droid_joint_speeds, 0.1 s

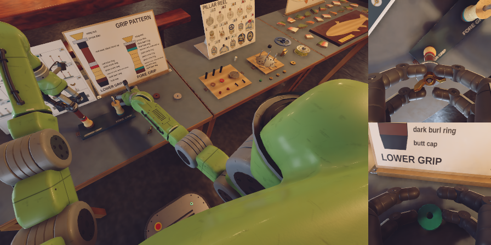R joints -12 1 60 28 5 -33 102, 758 -62 819, 86 15 -49, 17 -98 0, 21, tips 18 -20 131, 18 17 130, -18 25 130, -18 -25 130. L joints -5 41 57 18 66 -155 115, 644 153 979, 0 0 -100, -72 -70 0, 7, tips 18 12 130, 18 -11 130, -18 -12 130, -18 12 131. Torso joints 617. Base. Camera 94 -35 1450, 46 -27 -85, -51 -86 0

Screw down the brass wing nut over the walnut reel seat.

[0.00, -0.13, 0.16, 0.07, 0.05, -0.12, 0.01, 0.92, 0.000, 0.013, -0.003, 0.000, -0.024, -0.001, 0.000, -0.022, -0.010, 0.000, 0.019, -0.010, -0.01, 0.00, -0.02, 0.05, 0.06, -0.08, -1.99, 0.94, 0.000, 0.000, 0.000, 0.000, 0.000, 0.000, 0.000, 0.000, 0.000, 0.000, 0.000, 0.000, -0.005, 0.000, 0.000, 0.00]
